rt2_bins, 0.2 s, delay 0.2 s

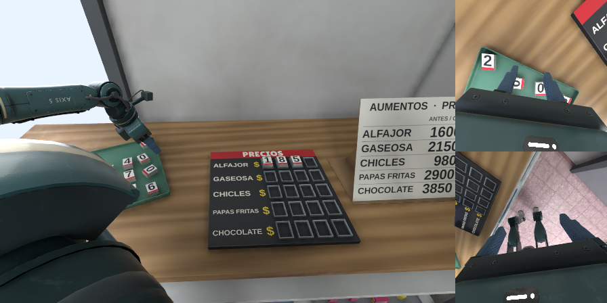R 396 -129 274, 0 0 -100, 0 -100 0, 110. L 360 588 75, 36 -8 -93, -23 -97 0, 52. Base. Head 40 40. Camera 94 55 508, 59 49 -64, 64 -77 0

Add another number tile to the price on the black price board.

0 128 128 128 128 128 128 0 123 133 125 128 128 130 135 128 128 128 128 128
